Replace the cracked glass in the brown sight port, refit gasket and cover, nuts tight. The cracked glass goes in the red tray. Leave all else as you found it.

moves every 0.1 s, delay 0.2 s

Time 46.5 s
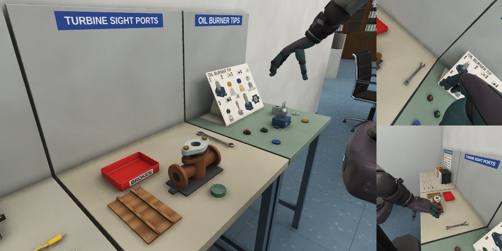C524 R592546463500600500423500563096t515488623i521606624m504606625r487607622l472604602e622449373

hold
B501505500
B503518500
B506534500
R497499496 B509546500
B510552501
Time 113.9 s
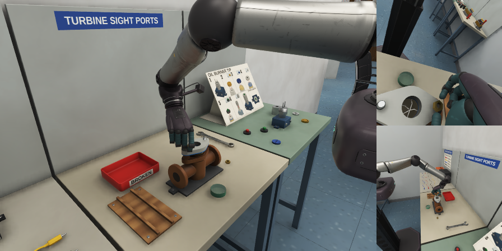C524 R497594413500600500533500406015t518526606i518568608m506544570r490540563l478539557e514501366

R502499502500571501500e504474501
R501499502500572501500l501500501
R501499501500572501500
R502499501500573500500
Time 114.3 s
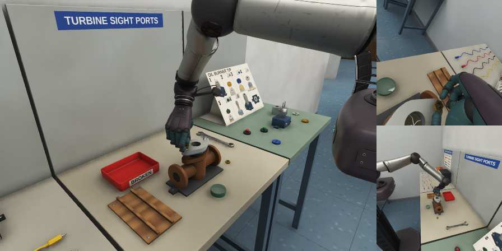C524 R497594413500600500467500406014t518526607i517568608m506544574r490540566l478539559e516494369

R503499501500573500500e502471472
R504499501500572500500
R504499501500572500500e502476458
R504499501501572500500e503478453
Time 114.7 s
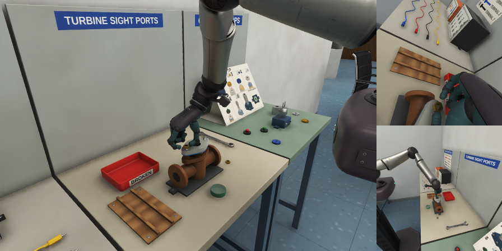C524 R497594414500600500403500477014t518526607i517568608m506544574r490540566l479539559e517481359

R504499500501572500500e503484448
R504499499501572500500e505486450
R503499498501572500500e505491456
R502500498501572500500
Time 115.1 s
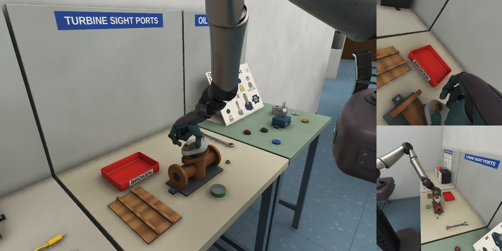C524 R498594414500600499420500560014t518526607i517568608m506544574r490540566l479539559e518474343

R501500497500572499500
R501500497500572499500
R500499496500572499500t500505500i500495500e493516503
R499499496500572499500
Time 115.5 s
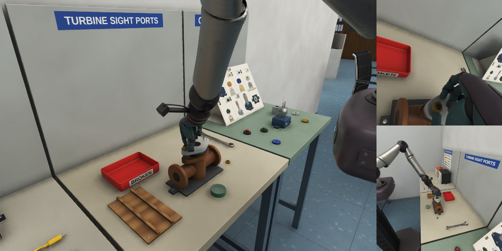C524 R499594414499600500485500599014t518526607i517568608m506544574r490540566l479539559e519473335

R498499497500568499500i501495500
R498499499500548499500t500498500i501495500
R499499500i500495500
Ri500495500
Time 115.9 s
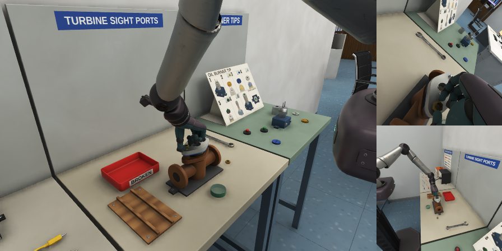C524 R499594413499600500566500575009t517530607i518563608m506544574r490540566l479539559e516479338

Rt500501499i500499499
Rt501506498i501496497m500500498r500500498l500500499
Rt501509496i502492495m500500497r500500497l500500497
Rt501510496i502490494m500500497l501500497
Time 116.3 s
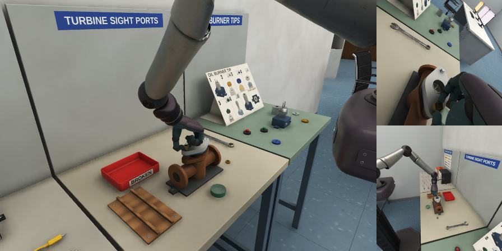C524 R499594413500600500581500559008t517528606i518560608m506544574r490540566l479539559e515482341

R500499501500496501500m500500497r500500497
R500499502500476501500t501510496i502488494m500500497r500500497l501501498
R501499503500453501500t501509496m500500497l500500498
R501499503500436500500m500500497r500500497l500500498
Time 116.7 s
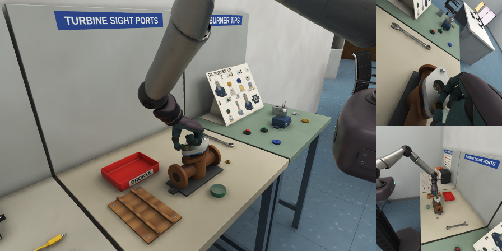C524 R499594413500600500580500560005t518532606i518560608m506544571r490540563l479540556e515482341

R501500503500430500500m500500497l500500498
R500500503501429500500m500500497r500501497l500501498
R500500503501429500500
R499500502500429500500m500501497r500501498l500501498e499499516
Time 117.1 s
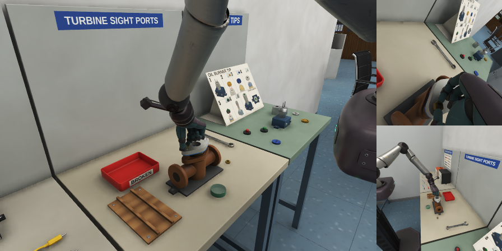C524 R499594413500600500527500596005t517532606i518560609m506544567r490540560l479540554e518475335

R499500502500429500500
R498500501500429500500
R498500501500429500500r500501499
R498500500500429501500e496518550
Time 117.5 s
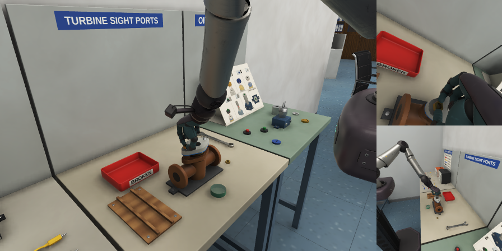C524 R498594414500600500436500577005t517532607i518559609m506545563r490541557l478541551e518474342

R498500500499429501500
R499500500499429501500r500502499e497527543
R499500499499429500500
R499500499500429500500
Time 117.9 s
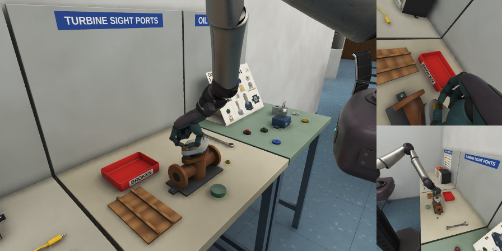C524 R498594414500600501401500512005t518532607i518559609m506545563r490542556l478541551e517478355

R500500498500429500500
R500500498500429500500e497532519
R501500498500429500500
R501500498500429500500
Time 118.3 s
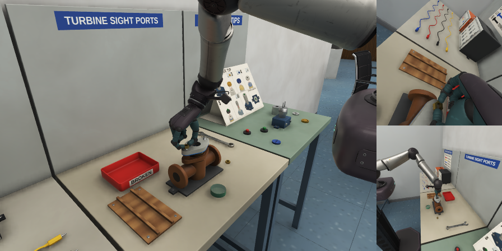C524 R497594413500600500434500425005t518532607i518559609m506545563r490543556l478541551e516490368

R502500498500430500500
R502500499500430500500
R502500499500430500500e492525477
R503501499500429500500
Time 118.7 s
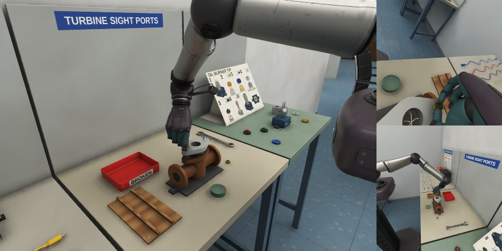C524 R497594413500600500503501400005t518532607i518559609m506545563r490543556l478541551e515497368

R503500500500429500500
R503500500500429500500
R503500501500430500500
R503500501501430500500
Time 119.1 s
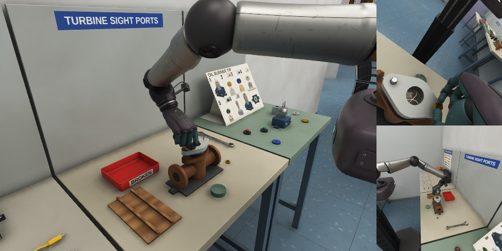C524 R498594412499600500584501446005t518532607i518559609m506545563r490543556l478541551e511504353

R502500502501430500500
R502500502501433500500
R502500502500438500500
R501500502500442500500e512494450
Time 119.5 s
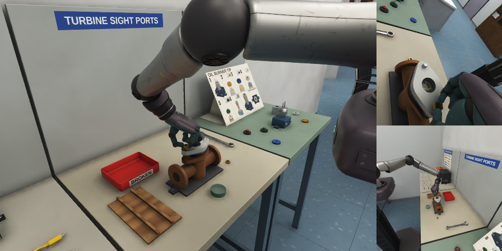C524 R498594412499600500599501517005t518532607i518559609m506545563r490543556l478541551e511503336

R501500502501445500500
R501500502501448500500
R501500502501452500500
R501499502501457500500
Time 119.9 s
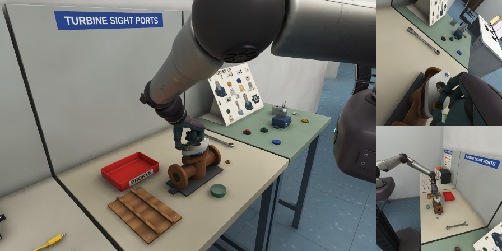C524 R499594413500600499562501578005t518532607i518559609m506545563r490543556l478541551e515500319

R500498501501462501500
R501497501500468501500e505456528
R501494501500474500500
R501492501500481500500
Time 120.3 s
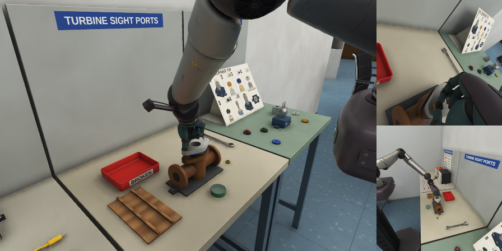C524 R499594413500600500507500600005t518532607i518559609m506545563r490543556l478541551e518482323

R500490500501487500500
R501493500
hold
hold
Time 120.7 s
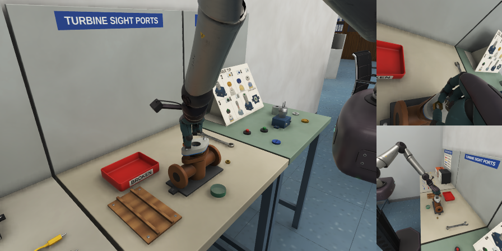C524 R498591414500600500484500599005t518532607i518559609m506545563r490543556l478541551e520473330

hold
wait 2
R503499500
hold
hold
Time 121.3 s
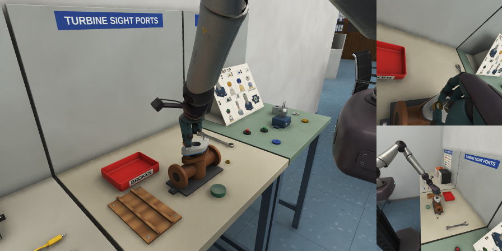C524 R498591414500600500484500599005t518532607i518559609m506545563r490543556l478541551e520472331

hold
R502496500
R502492500499502500500
R504489496499514500500
R505490491500529500500e498543440
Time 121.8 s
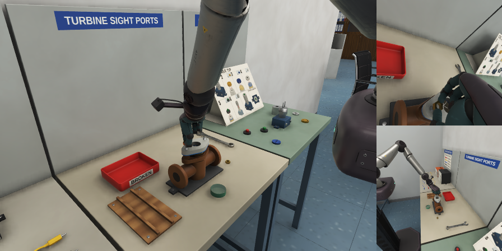C524 R499590414500600500484500599005t518532607i518559609m506545563r490543556l478541551e520472331

R505495481500546500500
R506500474501559500500t499510494
R509507471501567500500
R511512471501570500500
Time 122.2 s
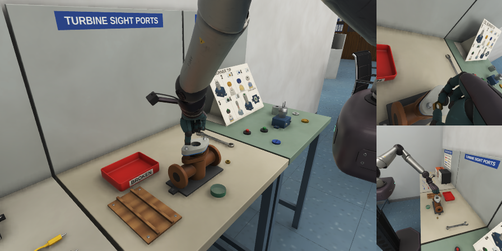C524 R500588411500600499512501599005t518532607i518559609m506545563r490543556l478541551e520483315

R511516472500571499500
R511518472499572499500
R511519473499572499500
R511521473499572500500
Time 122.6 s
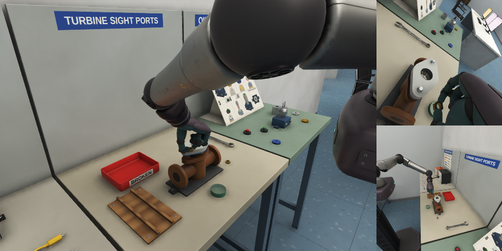C524 R503592399499600501587500550005t517532607i518559609m506545563r490543556l478541551e517505312

R510522475499572500500
R509524476498572500500
R508525477498572500500
R508526479498572501500
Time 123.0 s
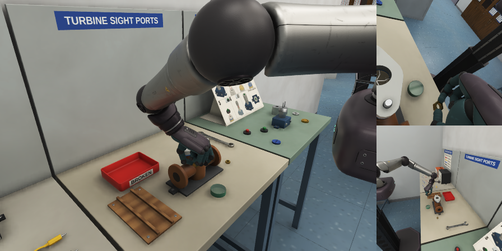C524 R506598391500600502597501476005t517532607i518559609m506545563r490543556l478541551e513507324

R507528480499572501500e497497530
R507529483499572501500e498497528
R506531485499572501500e499496525
R505531489500571501500e499495523
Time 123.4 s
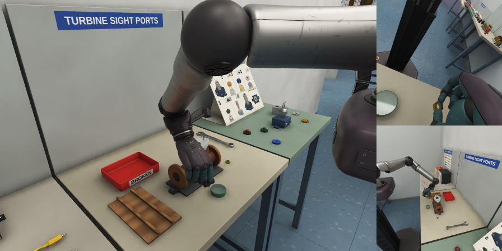C524 R508608383500600501545500411005t517532607i518559609m506545563r490543556l478541551e511506337

R504529493500563501500e500497520
R503527496500552500500e500500516
R503525498500534501500e500506511
R502521499
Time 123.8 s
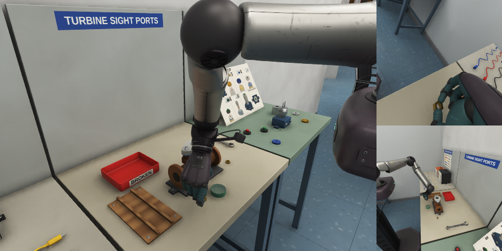C524 R509618379500600500463500407005t517532607i518559609m506545563r490543556l478541551e511505344

R502517500
R501513500t501508496i502490495
R501507501500500500500t500503498i500496498
R501504500t500499500i500501500
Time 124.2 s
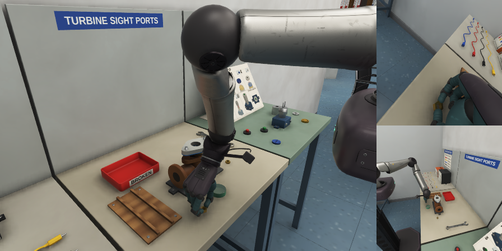C524 R510627378500600500438500422005t517532607i518559609m506545563r490543556l478541551e511508347

R502501500t500496501i500503500
Rt500494501i500505500
Rt499491501i498510499m500499505r500499502l501498502
Rt500496499i498510498m500498507r500498506l501498505
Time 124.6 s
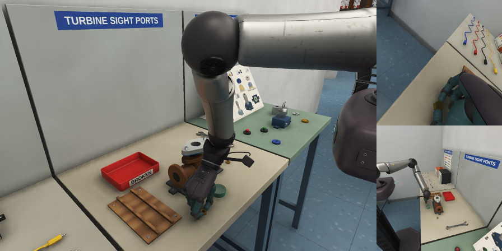C524 R510629378500600500438500422007t517531607i518561609m506545563r490543556l478541551e511510348

Rt500499499m500498507r500498504l500499504
Rt500502499i500500499m500500506r500497504l500500503
R501497500i500497501r500498504
R501495500m500501503l500500502
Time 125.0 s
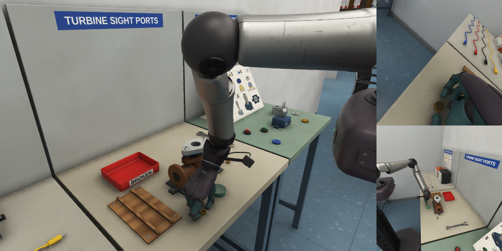C524 R510629378500600500438500422018t517524607i517572607m506543570r490541560l479539555e511510348

R501489500
R501484501t500494500i500505500r500501502l500500502
R501474503t498486507i498516510
R501464506500502500500t499482514i498525517l501500502
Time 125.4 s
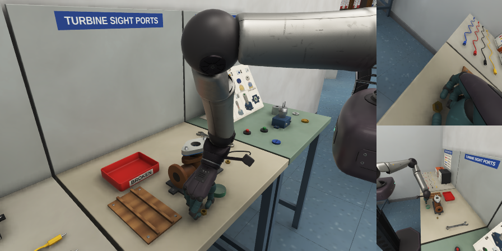C524 R510627378500600500438500422016t517525606i517569608m506544574r490539564l478539557e511509348

R500453514500507500500t499476516i499523514e503466498
R500446523500513500500t502480510e505461501
R499445533500520500500t500489503i500505500e507460507
R499447541500526500500t499496500i500502500e509460513
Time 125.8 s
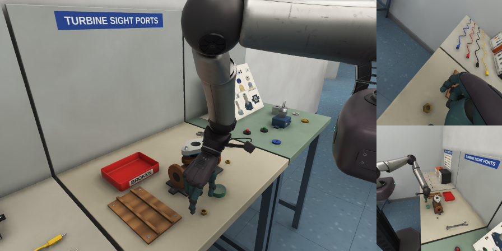C524 R509616380500600500435500424050t516505621i515596625m506544574r490540566l479539559e511500347

R498451547500533500500e510463514
R498455551500539500500e511466513
R498461554500546500500e511469510
R497468557500552500500e510473506
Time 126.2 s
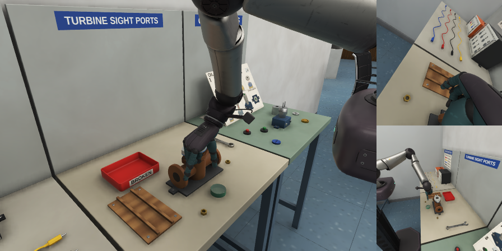C524 R508598393500600500416500445064t515493624i515601625m506544574r490540566l479539559e514486350

R497480554500559500500e507480496
R498492547500564500500e504487487
R499503532501563500500e502493478
R500510517501556500500e500497473
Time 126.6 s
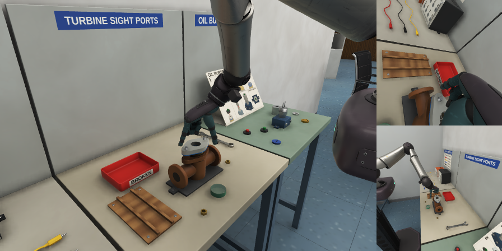C524 R507586413500600499400500503065t515493624i515601625m506544574r490540566l479539559e518476353

R501509506501537500500e499500478
R502506501501519500500
hold
hold
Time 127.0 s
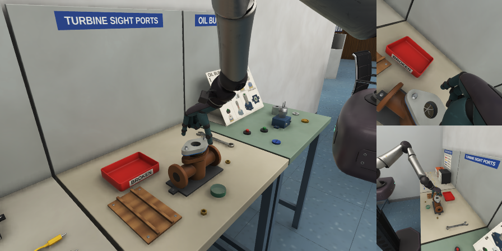C524 R506588421500600499424500565065t515493624i515601625m506544574r490540566l479539559e518474346

hold
hold
hold
hold
R500499500
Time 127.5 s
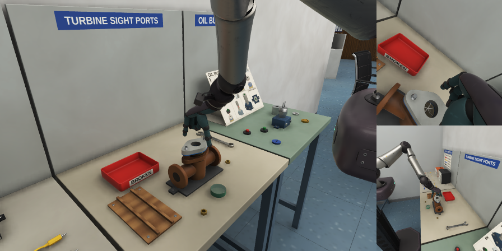C524 R506588421500600500428500569065t515493624i515601625m506544574r490540566l479539559e518474344

hold
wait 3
Rt500499500i501501500m500500503
Rt500498500i504503500m499503520
Rt500497499i507504499m498524541
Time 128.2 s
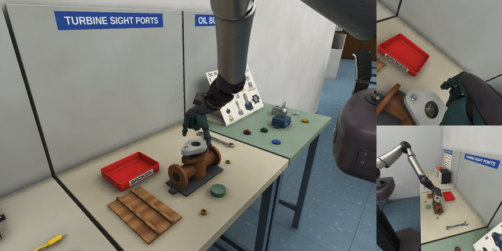C524 R506588421500600500428500569065t515493624i515601625m506544574r490540566l479539559e518474344

Rt500496499i507504499m499547543
Rm501550527
Rm502538509
Rm501520501
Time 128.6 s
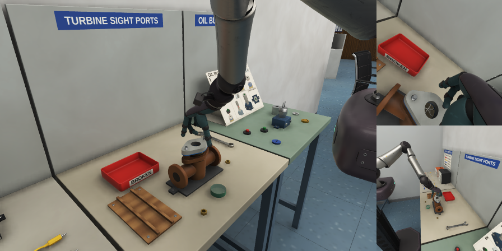C524 R506588421500600500428500569080t515490623i522602626m504567617r490540566l479539559e518474344

hold
hold
hold
R502503500t500509501i500497500m500495500
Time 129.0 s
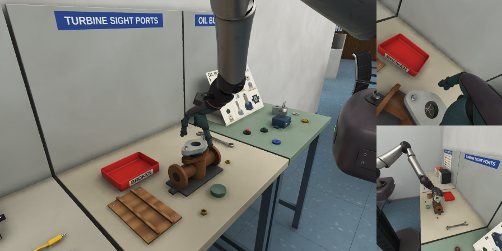C524 R506588421500600500428500569096t515488623i523603625m506605625r490540566l479539559e518474344

R502507500i500496500m500489500
R502511500t500508501i501498500m500495500
R501513500i501502499m500495500
R501512500t500502500i501504498
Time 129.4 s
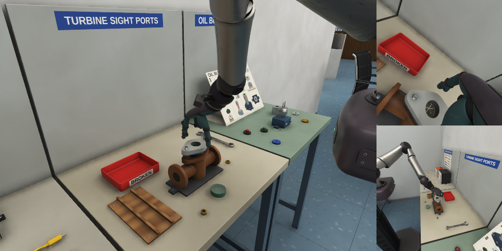C524 R506590421500600500427500569086t515496624i523596627m506598625r490540566l479539559e518475344

R501510500t500505500i500504498m500495500
R502506500t500505500i500509498m500495500
R502504500t500505500m500495500
Rt500505500m500495500
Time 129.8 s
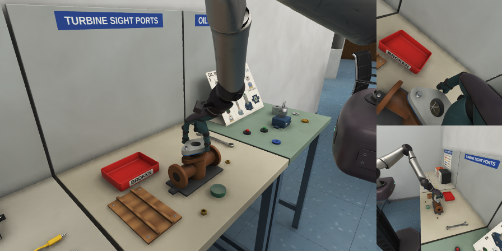C524 R506594421500600500428500569079t515501624i523595627m506594625r490540566l479539559e516479345

Rt500505500m500495500
Rt500505500m501500500
Rt501500500m501500500
Rt501511500i500496501m500494499r500500499l500500499
Rt501523498i500490502m499487498r500500497l500500497
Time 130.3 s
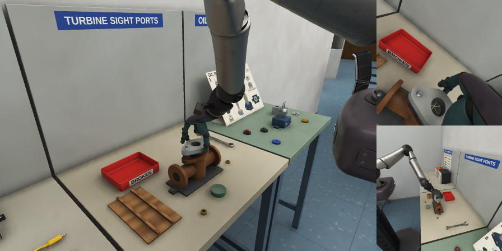C524 R506595421500600500428500569075t515506624i523602626m506590625r490540566l479539559e516480345

Rt501532495i499486502m499483497
Rm500482497r500500497l501500497
Rt501532494i500492501m500481497r500500497
Rm500481497l500501498
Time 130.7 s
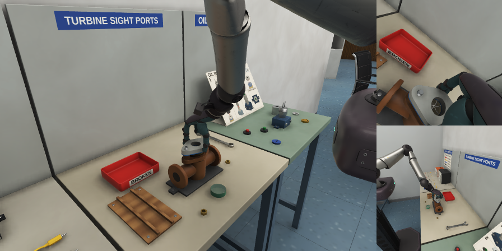C524 R506595421500600500427500569067t515509625i523593628m506589625r491540563l479540556e516480345

Rr500500497l500500498
Rl500500498
Rr499501497l500501498
hold
R501498500
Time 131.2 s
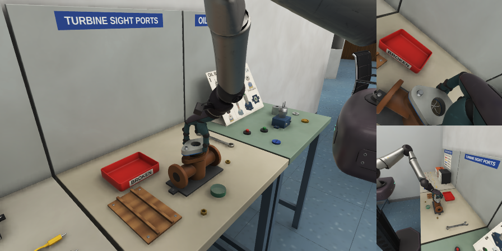C524 R506595421500600500428500569066t516509625i523592628m506589625r491540559l479540553e516480345

R501496500r500501499l500501498
R501494500
R502491500
R503489499i499494500r500501499
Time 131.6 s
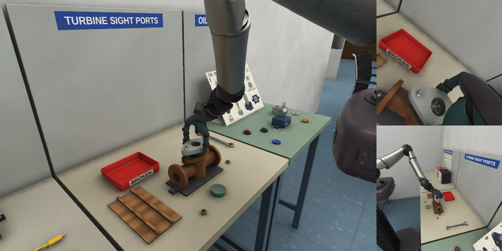C524 R506594421500600500428500569066t515509625i523592628m506589625r490541557l478542551e516480345

R504488498
R504489498
R504490498e503494497
R504491498
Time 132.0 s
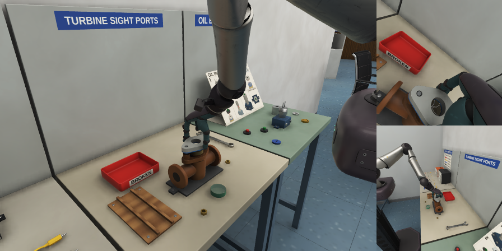C524 R507591421500600500427500569066t515510625i523593628m506589625r490542556l478542551e517476345

R503493498
R503494498
R503494499
R503492499
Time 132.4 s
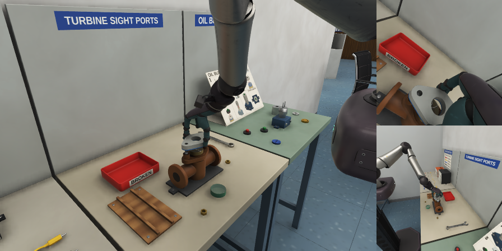C524 R507590421500600500428500569066t515510624i523593628m506590625r490542556l478542551e518475344

R502491500t499531494i500492501r500501500
R502487500
R501485501
R502487500
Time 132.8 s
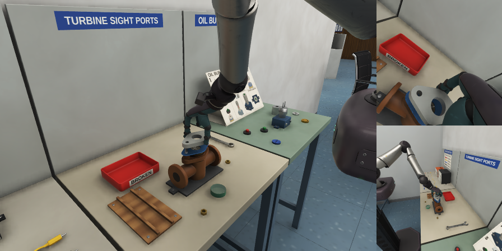C524 R507587420500600500428500569066t515510624i523593628m506589625r490543556l478542551e518473343

hold
R502497500
hold
hold
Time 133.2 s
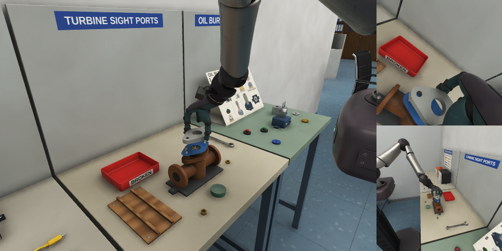C524 R507584420500600500428500569066t514510624i523592628m506589625r490543556l478542551e520469343

hold
R496493497
R488490492
R476490485e506490485
R466496479
R457503473
